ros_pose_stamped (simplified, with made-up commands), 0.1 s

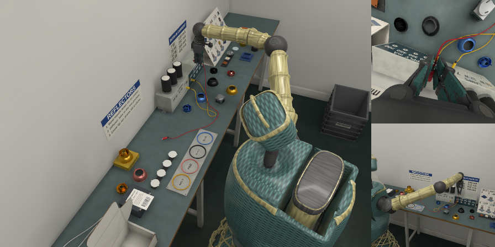R 830 -630 213, 8 -5 -100, -28 96 -7, 11. Base. Camera -127 686 1322, 44 -53 -72, -79 -61 -5
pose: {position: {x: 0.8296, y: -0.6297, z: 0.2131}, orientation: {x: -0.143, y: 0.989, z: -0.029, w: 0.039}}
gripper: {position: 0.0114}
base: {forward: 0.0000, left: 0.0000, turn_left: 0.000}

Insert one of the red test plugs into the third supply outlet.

pose: {position: {x: 0.8221, y: -0.6706, z: 0.1620}, orientation: {x: -0.125, y: 0.992, z: -0.018, w: 0.022}}
gripper: {position: 0.0004}
